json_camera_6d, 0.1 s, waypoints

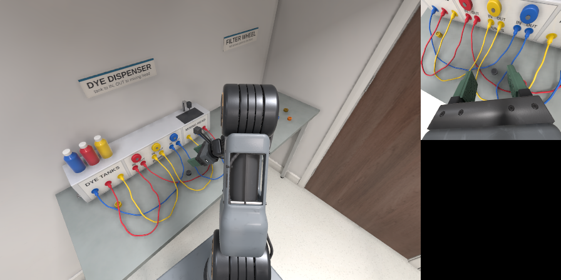R -63 70 797, -73 29 62, 30 -67 67, 60. Base. Camera 747, 0 -72 -70
{"arm": {"position": [-0.063, 0.070, 0.797], "rotation": [-0.612, -0.681, -0.403, 0.304, -0.672, 0.675], "gripper": 0.060}, "base": [0.000, 0.000, 0.000]}

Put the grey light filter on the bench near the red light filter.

{"arm": {"position": [-0.057, 0.063, 0.789], "rotation": [-0.603, -0.691, -0.399, 0.313, -0.665, 0.678], "gripper": 0.060}, "base": [0.000, 0.000, 0.001]}
